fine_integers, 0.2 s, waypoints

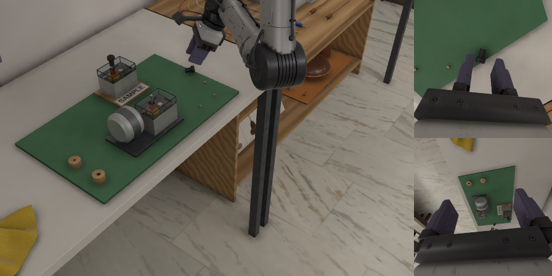R 609 1 369, 0 0 -100, 0 -100 0, 94. L 22 7 63, 35 -31 -88, -66 -75 0, 32. Camera 950 783 833, -58 -46 -67, -61 79 -1
60854,90,36920,-31412,0,11,9400,2193,704,6311,27042,-10209,6683,3158

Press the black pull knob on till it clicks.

60914,85,36969,-31418,-6,-6,9400,2223,636,5782,27030,-10191,6660,3158
